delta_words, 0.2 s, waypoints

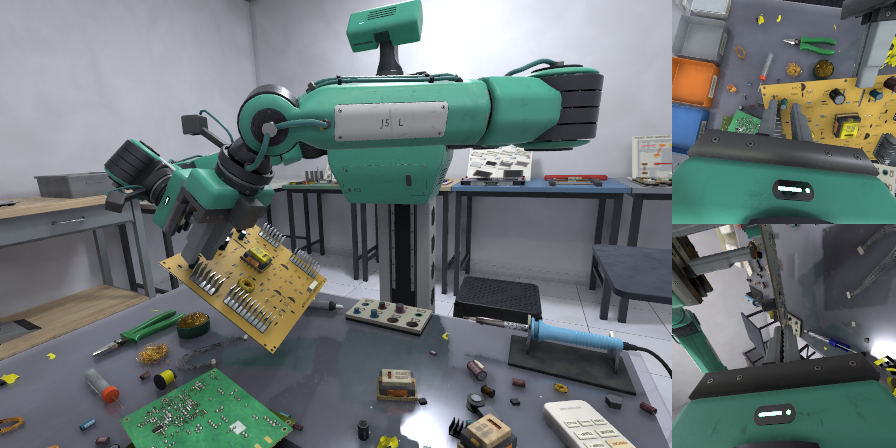R -203 132 571, 77 60 -22, -57 80 17, 2. L -194 126 449, -58 79 18, 46 14 88, 20. Base. Camera 333, -1 21 98, 100 5 0

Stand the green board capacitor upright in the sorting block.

R right 0 tipaway 0 close 2 L left 3 down 6 tipaway 0 B500500500
